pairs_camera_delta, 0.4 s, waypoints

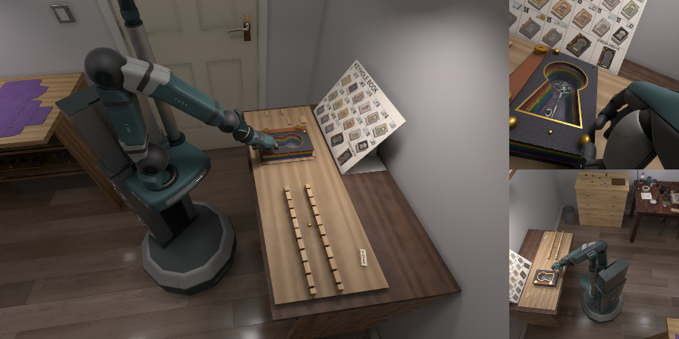R 41 -77 1007, 7 39 92, 98 13 -13, 11, tips 17 28 107, 17 66 108, 7 43 74. Base. Camera 811, -2 -63 -77

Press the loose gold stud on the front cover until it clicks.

position x=+1 y=-4 z=-4 rotation rx=-8.3 ry=-6.8 rz=-7.8 grip=-1 thumb thumb_x=+0 thumb_y=+0 thumb_z=+0 index index_x=+0 index_y=+0 index_z=+0 middle middle_x=+0 middle_y=+0 middle_z=+0 | base forward=+0 left=+0 turn_left=+0.0
